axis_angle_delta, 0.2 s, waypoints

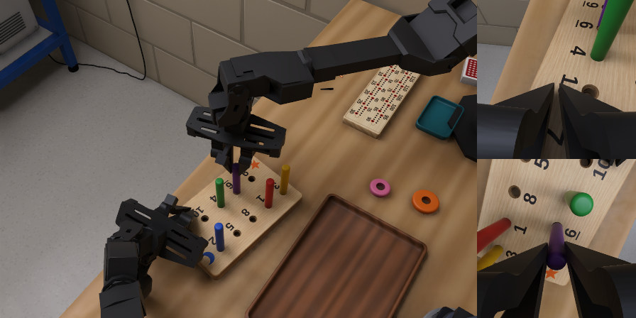R 412 -42 96, -1 0 -100, 96 28 -1, 13. L 451 51 30, 10 -76 -64, -99 -9 -5, 4. Camera 132 341 771, 34 -48 -81, -82 -58 -1

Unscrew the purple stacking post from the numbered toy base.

right position: 0.0 0.0 0.0; rotation: 0.01 0.01 1.00 21.7; gripper: 0.3
left position: 0.0 0.0 0.0; gripper: 0.4
